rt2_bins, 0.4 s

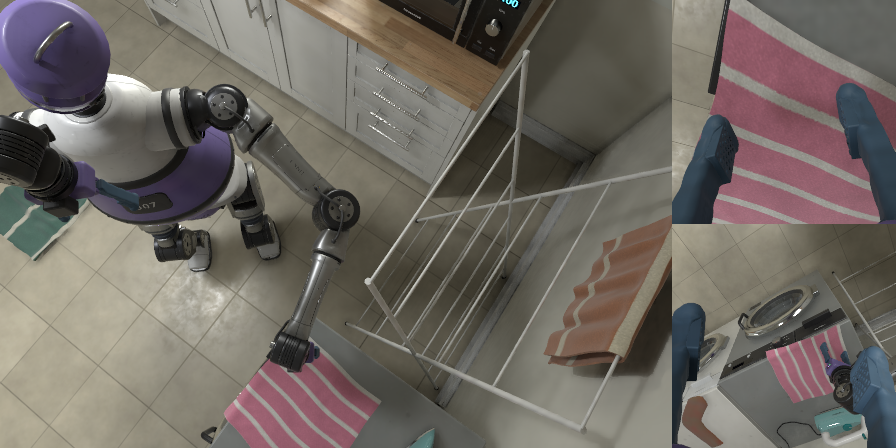R 303 57 1396, 0 0 -100, 0 100 0, 100. L 580 313 909, 0 0 -100, 18 98 0, 70. Camera 609 413 2104, -28 4 -96, 17 99 -1

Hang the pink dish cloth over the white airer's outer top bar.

0 128 128 128 128 128 128 0 128 129 95 128 128 128 76
